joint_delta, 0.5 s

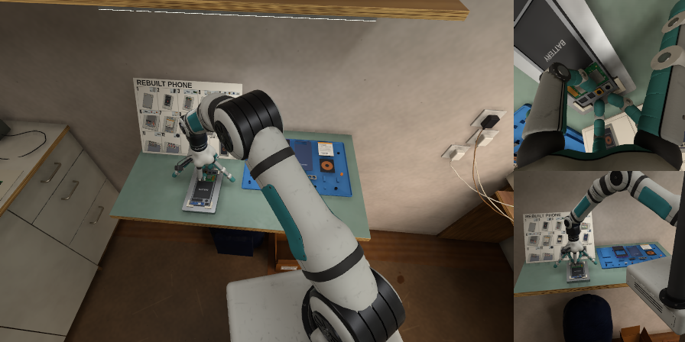R joints -25 55 76 0 48 40, 644 269 21, 0 0 -100, 96 -27 0, 26, tips 0 -21 132, 113 -36 130, 13 17 132, -12 17 132, -113 -37 129. Torso joints 818. Base. Camera 17 176 817, 60 -11 -80, -17 -99 0

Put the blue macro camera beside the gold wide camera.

R503500486490504504499t500499500i500500500m500500500r500500500l500500500 B500500500
